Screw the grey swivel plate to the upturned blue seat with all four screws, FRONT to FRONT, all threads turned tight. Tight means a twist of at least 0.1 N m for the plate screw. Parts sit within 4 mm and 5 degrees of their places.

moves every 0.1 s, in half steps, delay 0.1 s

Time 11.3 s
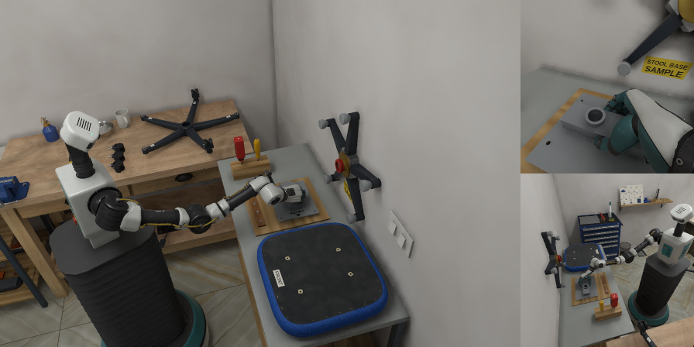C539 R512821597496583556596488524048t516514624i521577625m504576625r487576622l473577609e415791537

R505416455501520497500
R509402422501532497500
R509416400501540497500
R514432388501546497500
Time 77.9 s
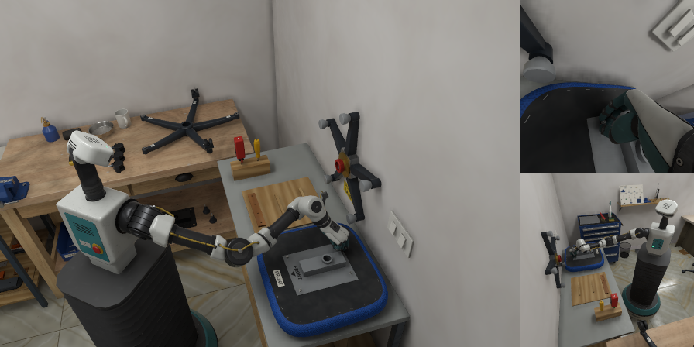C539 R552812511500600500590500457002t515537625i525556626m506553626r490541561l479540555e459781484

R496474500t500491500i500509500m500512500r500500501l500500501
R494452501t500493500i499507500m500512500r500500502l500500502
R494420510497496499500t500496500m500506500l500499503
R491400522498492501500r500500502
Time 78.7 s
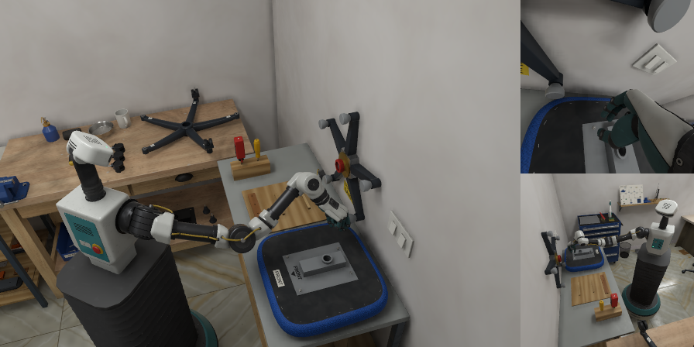C539 R550786519499600497594500466021t515529625i524565626m506565626r490541564l479539559e462774499

R468410598492468502500r500499501
R463416603491464500500
R458426605489462501500
R454432607489462501500
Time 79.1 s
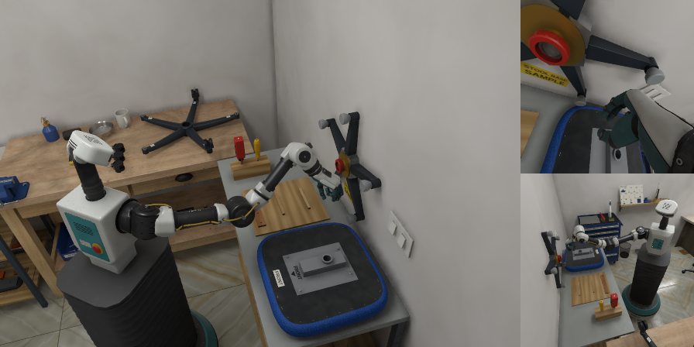C539 R545768539499600491599500489020t515529625i524564626m506564626r490540566l478539559e459765522

R449438610488460499500
R443444610490458498500
R437450609489456496500
R433452608489456496500
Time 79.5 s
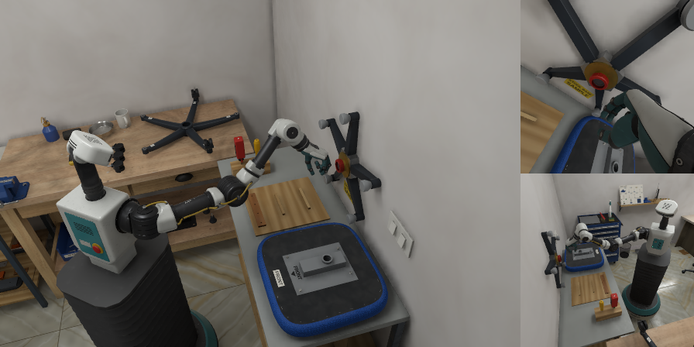C539 R535755562503598483598500518020t515529625i524564626m506564626r490540566l478539559e453755539

R429458606489456496500
R423460607489454496500
R417466603490454494500
R411470601489454492500
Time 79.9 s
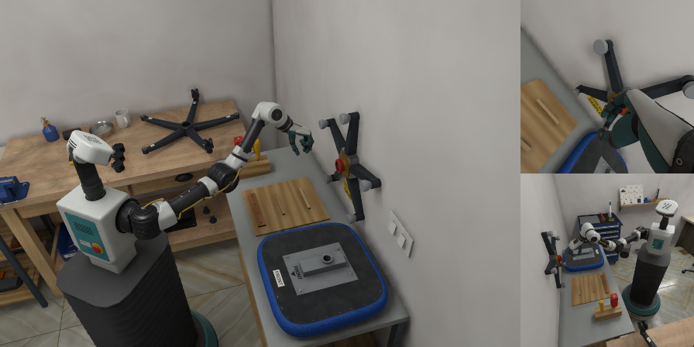C539 R521746585512597477587500549020t515529625i524564626m506564626r490540566l478539559e443749551

R409476596491454491500
R405478593492452493500
R399486589492452493500
R395488585493452490500
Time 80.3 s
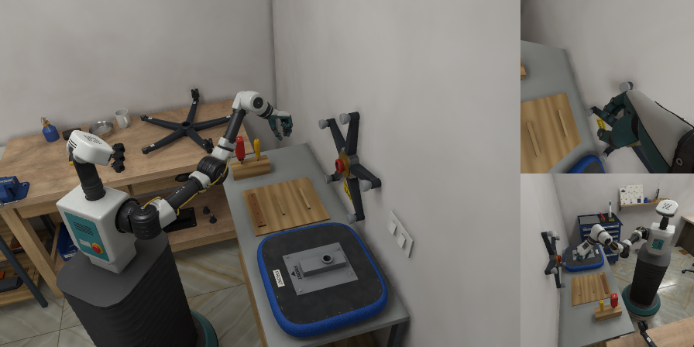C539 R503742605526594477566500575020t515529625i524564626m506564626r490540566l478539559e432749561

R390496580495452489500
R388500577495454489500
R388506572495454489500
R385512570497454488500
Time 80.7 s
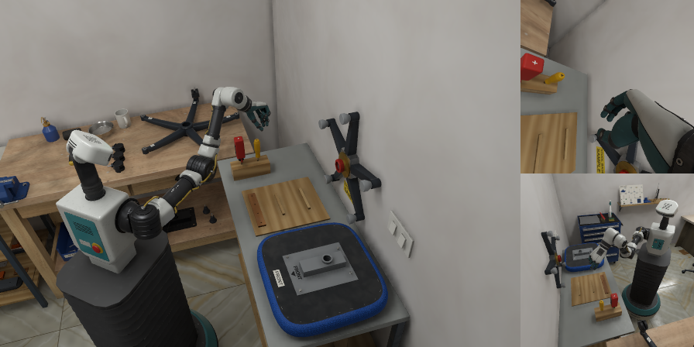C539 R482741623540590484537501593020t515529625i524564626m506564626r490540566l478539559e420753569

R386522562499456489500
R385530561499456489500
R389544554499456489500
R396558551502458490500
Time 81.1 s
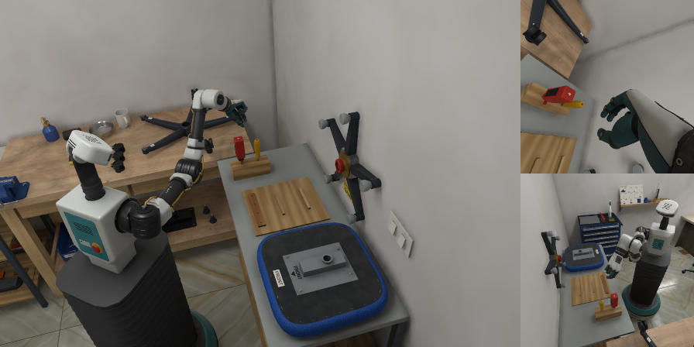C539 R459745638551586497505501600020t515529625i524564626m506564626r490540566l478539559e406761573

R416580543502464490500
R442592535501472493500
R473584522500484496500
R496558511502492499500
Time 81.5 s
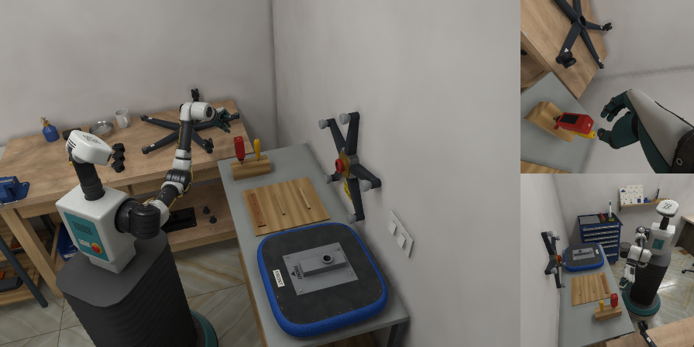C539 R441762648556582512479501598020t515529625i524564626m506564626r490540566l478539559e393775573

R503530501
R501508497500500500500
hold
R496496500
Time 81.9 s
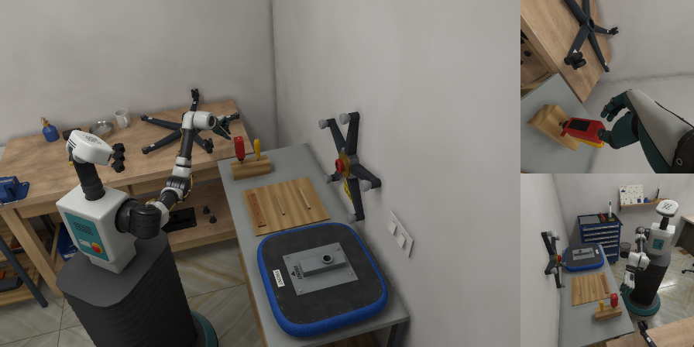C539 R442770649556582514475500597020t515529625i524564626m506564626r490540566l478539559e392781571

hold
Rt500499500i500502501
Rt499491501i500513502m500507501r500499505l501499501
Rt499476502i499527502m500520502r499502527l502497513
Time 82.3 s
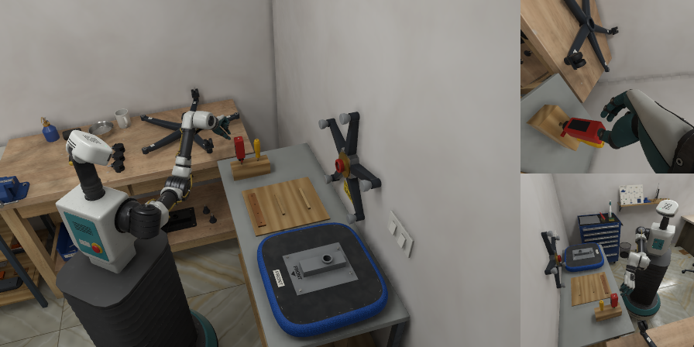C539 R441770650556582514475500597020t515529625i524564626m506564626r490540566l478539559e392780571

Rt500466499i498532499m499531501r497527550l499509538
Rt501469497i497527496m498532499r496555548l493541546
Rm498522498r498562525l491565527
Ri499507498m499511498r501534506l492552505
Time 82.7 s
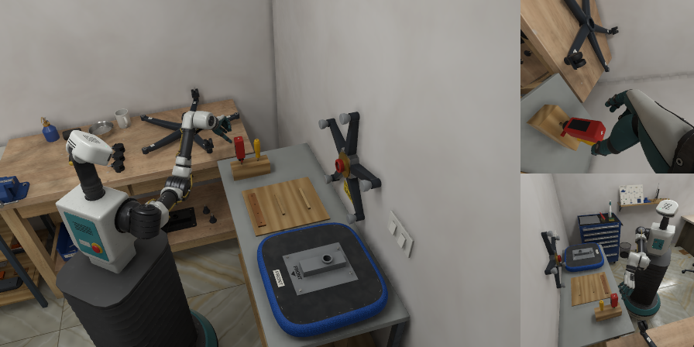C539 R441770650556582514475500597086t515496625i522599626m505595627r487565617l477549599e392780571

Rr501516498l500523495
Rr500508499l501509495
hold
R500508500t500504501i500491501m500495500r500497499l500496502
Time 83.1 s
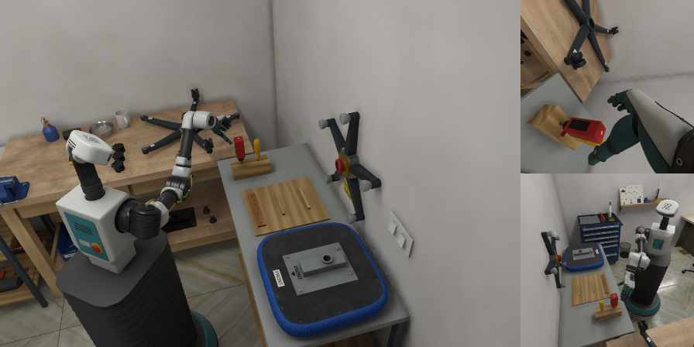C539 R441770650556582514475500597096t515488623i521606624m504606625r488604622l472601604e392780571

R507532501r500495499
R514556502t500508501i500493501m500495500l500495502
R519572502i500495500m500495500r500495500l500496502
R520568504t499505500i500495500m500495500r500494500l500495502
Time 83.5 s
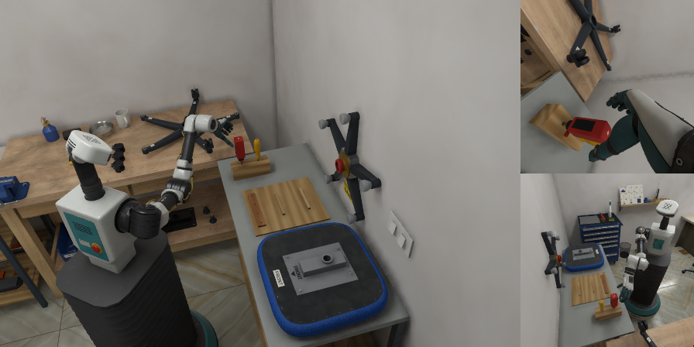C539 R443776650556582514476501597091t516493624i521597625m504601625r488602621l472596607e392784569

R521554506t499504500m500495500r500494500l500494502
R518538505t500504500i500495500m500495500r500494500
R514528502501500502500t500505500i500495500m500495500r500494500l500495500
R510518502t500504500i500495500m500495500r500494500l500496500
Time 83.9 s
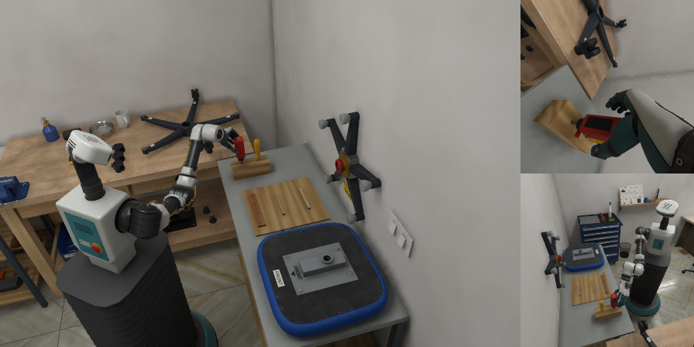C539 R448789651556582514476501597078t515500625i521591625m504595625r488594621l473588609e394790566

R504504500t500504500i500495500m500495500r500494500l500496500
Rt500504500i500495500m500495500r500494500l500496500
Rt500504500i500495500m500495500r500495500l500496500
Rt500504500i500495500m500495500r500495500l500496500
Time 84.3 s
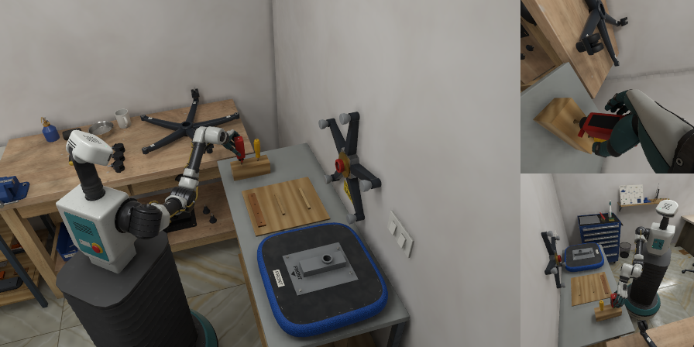C539 R450792651555582514476500597066t515505625i521584625m504588625r488586621l473583610e396791565

Rt500504500i500495500m500495500r500495500l500496500
Rt500504500i500495500m500495500r500495500l500496500
Rt500505500i500495500m500495500r500495500l500496500
Rt500505500i500495500m500495500r500495500l500496500
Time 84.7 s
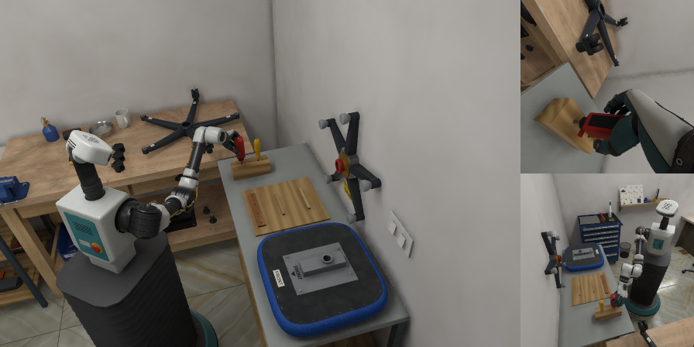C539 R450792651555582514476500597055t515510625i521578625m504582625r488580621l473577609e396791565

Rt500505500i500495500m500495500r500495500l500496500
Rt500505500i500495500m500495500r500495500l500496500
Rt500505500i501500500m500495500r500496500l500496500
Rt500505500m500495500r500496500l500495500
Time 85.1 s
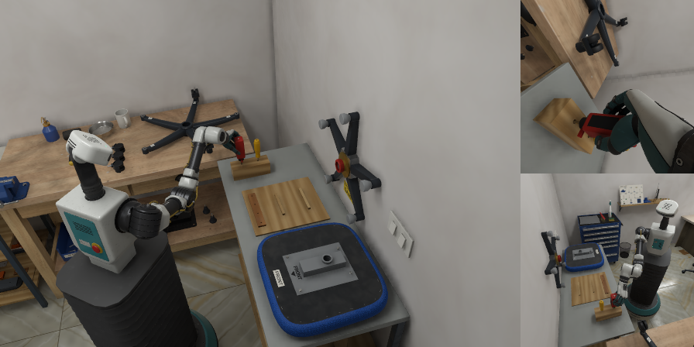C539 R450792652555582514475500597043t515516625i521572626m504576625r488574621l472572609e396791565

Rt500500499m500495500r500496500l500500499
R497498499m500495500r500501500l500501500
Rt500511498i499495499m500498499r500499500l501499500
Rt502527494i499487497m500495498r500497499
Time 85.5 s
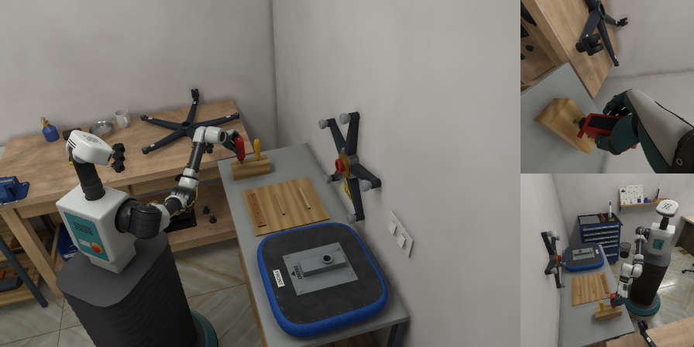C539 R450792652555582514475500597041t515516624i522574626m504571626r488571622l472571609e396791565

Rt504540487i499480494m500491496r500495499l500498500
Rt504540486i499479494m500488496r500495499l500498500
Ri499478494l500497500
Rt503539486r501494499
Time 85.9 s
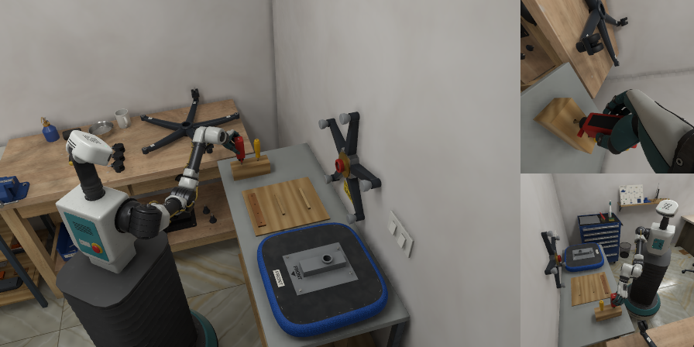C539 R450792651555582514476500597036t516521624i521572625m504571625r487571621l472570609e396791565

R497496499502500499500m501488496
Rl501496499
hold
R497484499
R497464499500500500500
R497440499
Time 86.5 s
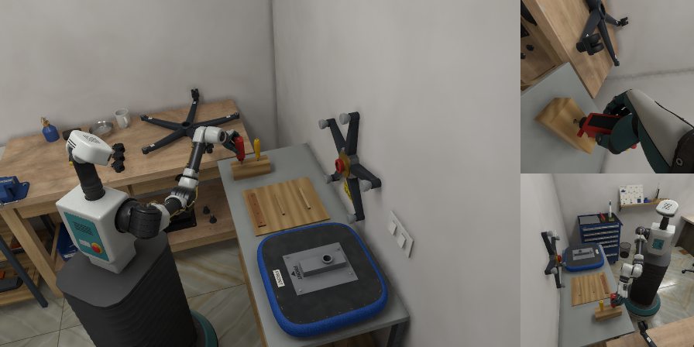C539 R450792651555582513475501597036t516520624i520571625m504571625r488570622l472569609e396790565

R495422498503500501500t501540485i500478493l500498500
R495416494503502501500
R497418488502504499500
R506438471500516500500t499539485r500495499
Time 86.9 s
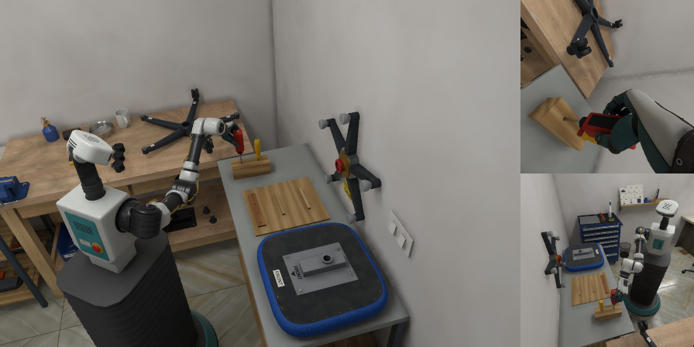C539 R450779651555583513476500597036t517520624i521571625m504571625r488570622l472568609e398783569

R517458443500534500500
R523472420499548498500
R523480411497554499500
R523482411497554499500
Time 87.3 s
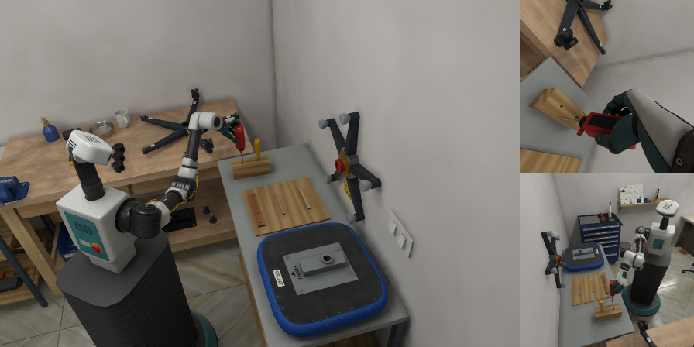C539 R453769640556583501497500600036t517520624i521571625m504571625r488570622l472568609e397782570

R527486413497552499500
R523490424497546499500
R517492443497534499500
R507494465497520499500t498539485r500494498l501498500
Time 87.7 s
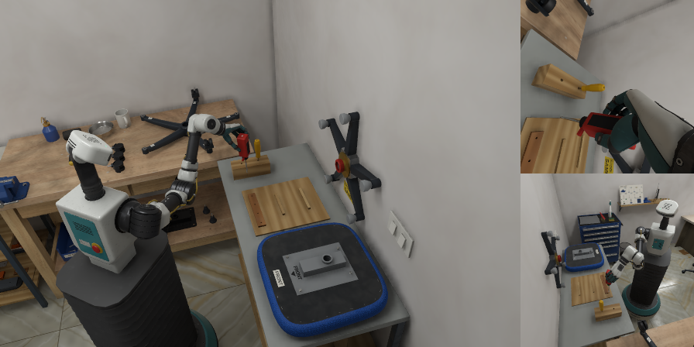C539 R459767622553583481533501595036t517520624i521571625m504571625r488569622l472568609e397784568

hold
hold
hold
B499499497
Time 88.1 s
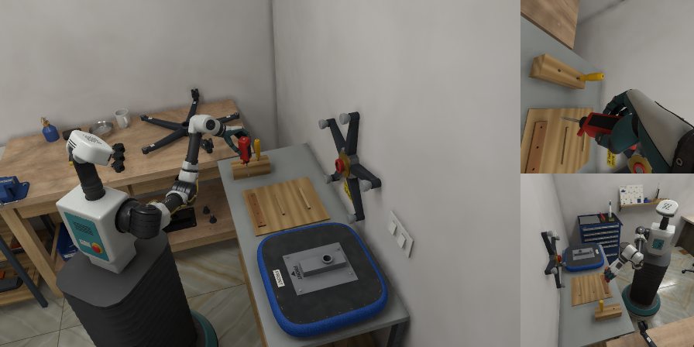C539 R460767618551582475541502591036t516520624i521571625m504571625r487569621l473568609e398785568

B497496487
B494493472
B491489458
Rt497539485r501495499 B488485446
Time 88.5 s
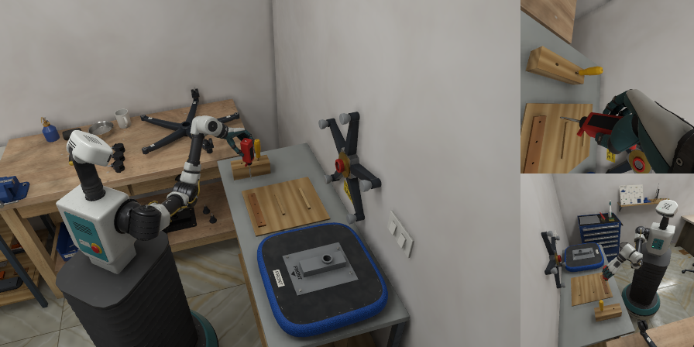C539 R465767612550582473544503590036t516520624i521571625m504571625r487569621l473568609e401785564

B486483436
B484482430
B484481427
B484480426
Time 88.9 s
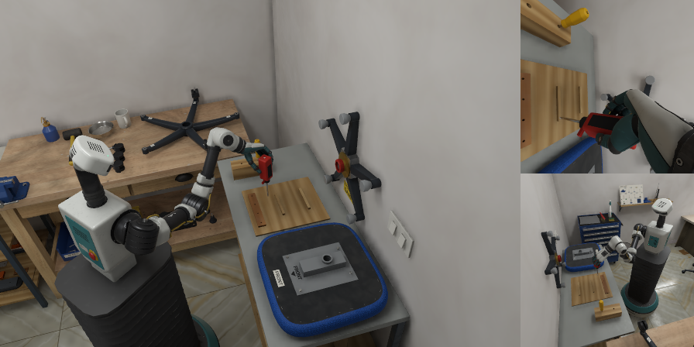C539 R486767578544582465560502580036t515520624i521571625m504571625r488570622l472569609e414785543

B484482430
B485483437
B488486445
B491489456
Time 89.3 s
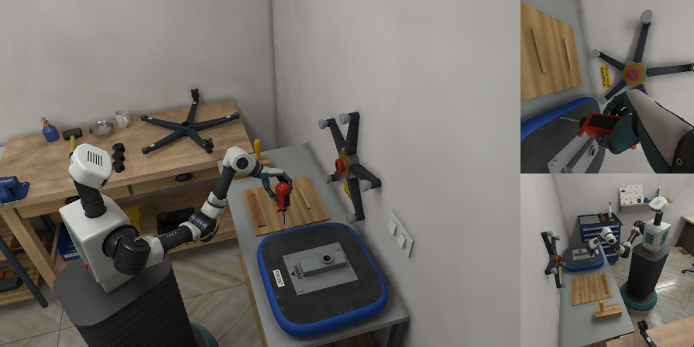C539 R501767536536583456575502566036t515520624i521571625m504571625r488570622l472569609e423785517

B494492470
B497495485
hold
hold
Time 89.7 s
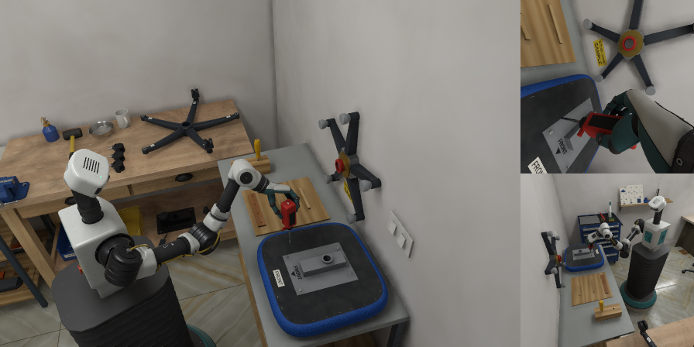C539 R505767516531583453581502558036t515520624i521571625m504571625r488570622l472569609e426785505

hold
hold
R496494495500502500500
hold
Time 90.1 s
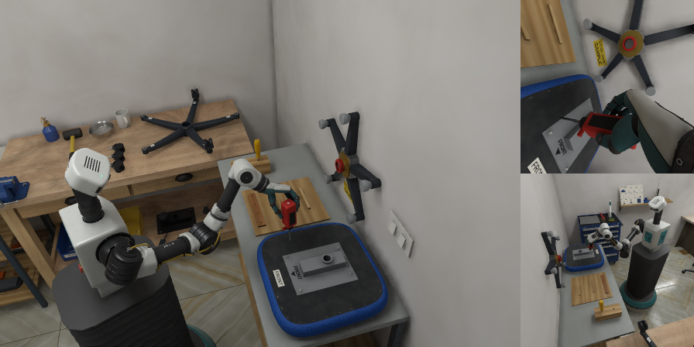C539 R505767516531582453581502558036t515520624i521571625m504571625r488570622l472569609e426785505

hold
hold
R495494498500502500500
R491490478500514500500
R488490457500524500500
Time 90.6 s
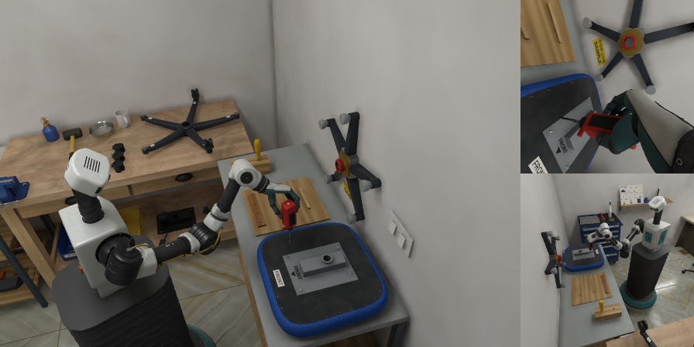C539 R505767516530583452582503557036t515520624i521571625m504571625r488570622l472569609e426785505

R487508455497526499500
R488524466497520499500
R492520484498510501500
R496504495500504500500
